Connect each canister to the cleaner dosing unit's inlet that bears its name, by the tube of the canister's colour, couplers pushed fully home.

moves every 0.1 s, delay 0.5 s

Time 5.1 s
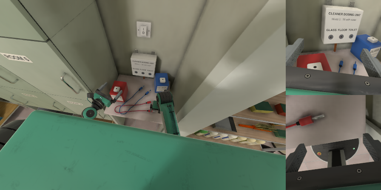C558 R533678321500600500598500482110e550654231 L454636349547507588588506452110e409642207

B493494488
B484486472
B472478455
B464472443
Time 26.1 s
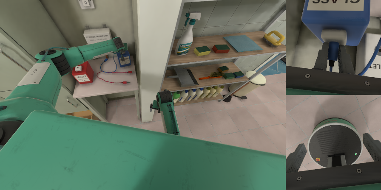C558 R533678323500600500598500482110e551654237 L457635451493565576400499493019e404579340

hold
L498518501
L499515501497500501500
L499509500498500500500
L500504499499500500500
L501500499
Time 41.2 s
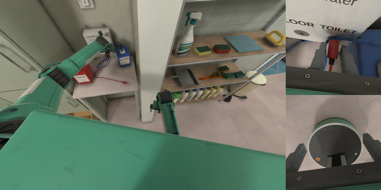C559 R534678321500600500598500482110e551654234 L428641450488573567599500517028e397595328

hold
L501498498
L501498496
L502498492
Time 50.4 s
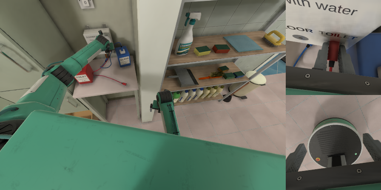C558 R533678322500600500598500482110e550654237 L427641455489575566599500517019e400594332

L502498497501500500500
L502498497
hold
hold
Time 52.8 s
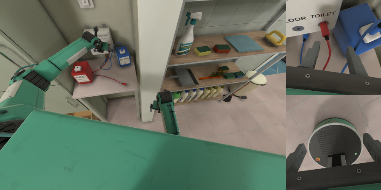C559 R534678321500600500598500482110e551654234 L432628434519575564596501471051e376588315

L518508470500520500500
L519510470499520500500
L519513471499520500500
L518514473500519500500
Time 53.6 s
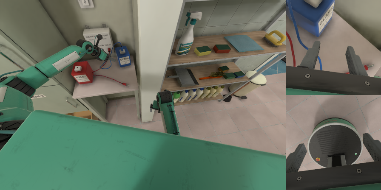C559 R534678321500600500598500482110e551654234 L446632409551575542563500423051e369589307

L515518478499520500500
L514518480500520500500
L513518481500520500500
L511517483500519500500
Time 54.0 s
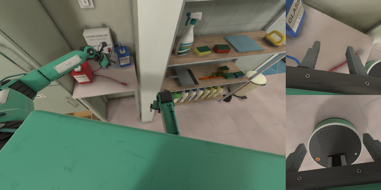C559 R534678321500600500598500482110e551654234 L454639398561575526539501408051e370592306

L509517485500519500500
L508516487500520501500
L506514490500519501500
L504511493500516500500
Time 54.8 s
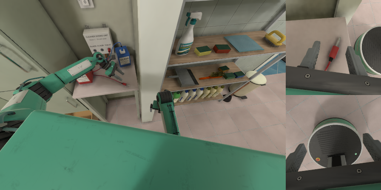C559 R534678321500600500598500482110e551654234 L463655384564575487481500402051e381601312

hold
L501504499501501501485
L502511499
L502518498
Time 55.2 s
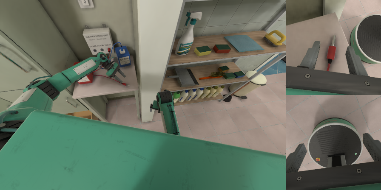C559 R534678321500600500598500482110e551654234 L464658382562575478466500406051e384602315

L502521498500501500500
L502521498
L501517499
L500513499
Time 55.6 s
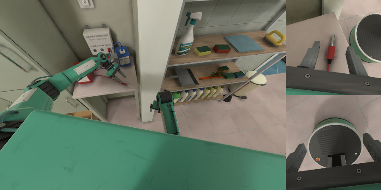C559 R534678321500600500598500482110e551654234 L464660382561576477465500406051e385603315

L501510499
L501507499
L501503499
L500501498
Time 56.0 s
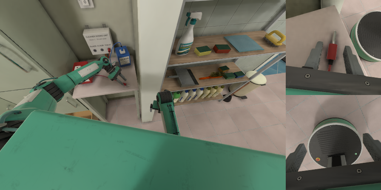C559 R534678321500600500598500482110e551654234 L464669382561575476464500407036e388606315

hold
L500499499500500501464
hold
L501499499500500500500
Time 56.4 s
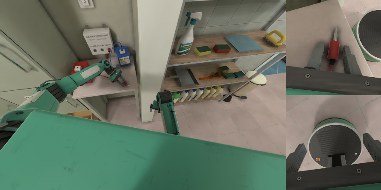C559 R534678321500600500598500482110e551654234 L464673382561576477464500407036e389608315

L501499498
hold
hold
L500498499501501501500
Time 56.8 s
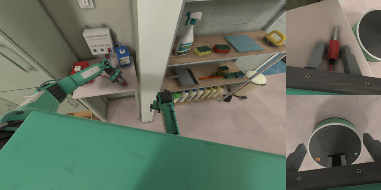C559 R534678321500600500598500482110e551654234 L464673382561576477464500407022e389608315

L500496499503502502500
L498493499506503504500
L495490499508505506500
L489486499511507508500
L484482500513508510500
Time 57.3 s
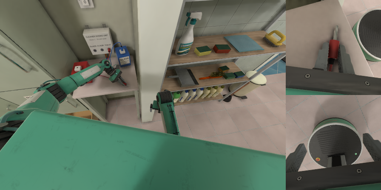C559 R534678321500600500598500482110e551654234 L464673382561576477464500407018e389607315

L479479499513509510500
L474478498513509510500
L469476498514509510500e476475492
L466475498514509511500
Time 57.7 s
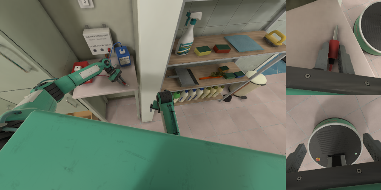C559 R534678321500600500598500482110e551654234 L462671382554582481458506409018e385604314

L463473498514509511500
L460473498513510511500
L458472499513510510500
L457472499514509510500
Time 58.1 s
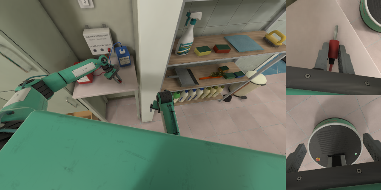C559 R534678321500600500598500482110e551654234 L452662382539592492445516418018e375594311

L456473498514509511500
L455473499514509511500
L455473500514509511500
L455473501513509511500
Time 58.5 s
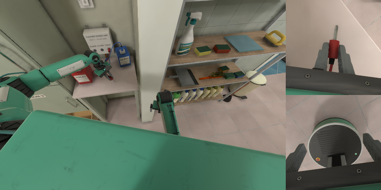C559 R534678321500600500598500482110e551654234 L436651382524597507431522431018e364584304

L456474502513509510500
L458476503514509510500
L461478503514509511500
L464479504514509511500
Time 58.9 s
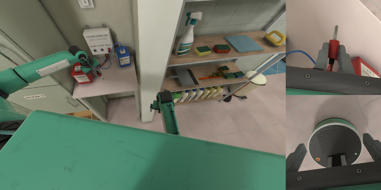C559 R534678321500600500598500482110e551654234 L416640382511596526419524446018e354573292

L467481505514509511500
L471484507514510510500
L476488508514510510500
L481490509513509510500
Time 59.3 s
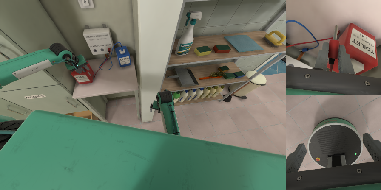C558 R534678321500600500598500482110e551654235 L397630383501590544410519462018e348564280

L488493509512507509500
L494496508510506507500
L498498505507505505500
L500499503504503503500
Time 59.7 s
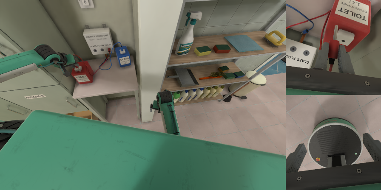C558 R534678321500600500598500482110e551654235 L383623387495579561403511478018e345557271

hold
hold
hold
L500500502501500500500
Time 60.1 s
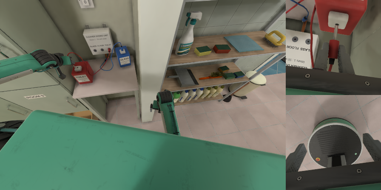C558 R534678321500600500598500482110e552654235 L379621391493567573401501490018e345556269

L499502506
L499505509501500501500
L500507510
L501508506501500500500
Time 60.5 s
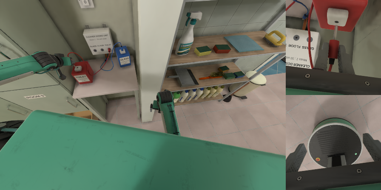C558 R534678321500600500598500482110e552654235 L379621391494566575400500492018e345556270

L501508501
L501508498
L500507498
L500507499
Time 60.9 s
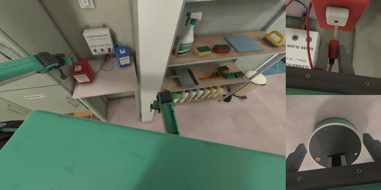C558 R534678321500600500598500482110e552654235 L378624395493565576400499492018e345559272

L500508499
L499506499499499501500
L499506499
hold
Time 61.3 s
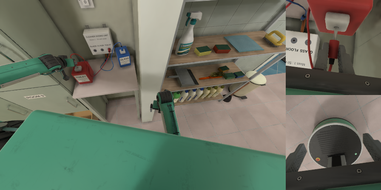C558 R534678321500600500598500482110e551654235 L378627396494564576400500492018e346560274

L499505500499500500500
hold
hold
L499505500
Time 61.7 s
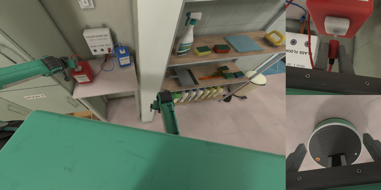C558 R534678322500600500598500482110e551654235 L377629396493564576400499491018e346561275

L499507500
L499512500
L499515500498500500500
L498520501497500500500
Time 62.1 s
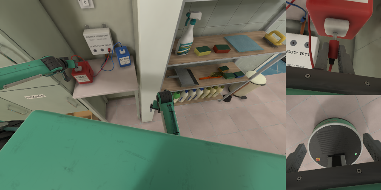C558 R534678322500600500598500482110e551654235 L378630396494565576400500492018e346561275

L498524501496500501500
L498524501495499501500
L498519501
L498516501497500500500
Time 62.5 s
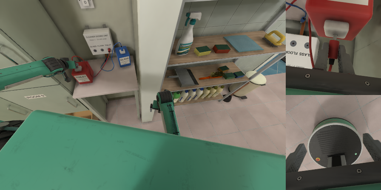C558 R533678322500600500598500482110e551654236 L377631397494564577400500492018e345562276

hold
L498515501498500500500
L498515500
L498515500498499500500
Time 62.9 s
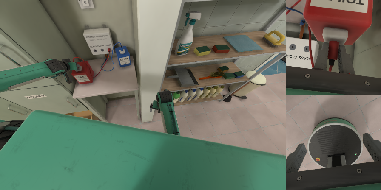C558 R533678322500600500598500482110e550654236 L377634397494565576400500492019e346564277

hold
hold
L498513501
L499511500498499500500
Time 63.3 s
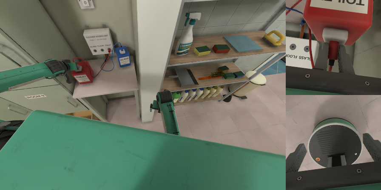C558 R533678322500600500598500482110e550654236 L377634397494564577400500492019e345563277

L499506500
L500502499499500500500
L500499499500500500500
L501497499
hold
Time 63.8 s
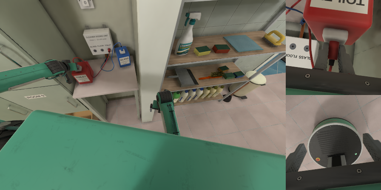C558 R533678322500600500598500482110e550654236 L377634397494563577400500492019e345563277

hold
L501497499500500500532
hold
hold
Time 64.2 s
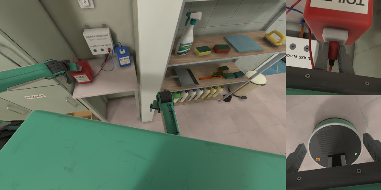C558 R534678322500600500598500482110e551654235 L378634396494563577400500492019e346563275

hold
L501498498500499500500
L501497497501498499500
L502494495501496496500
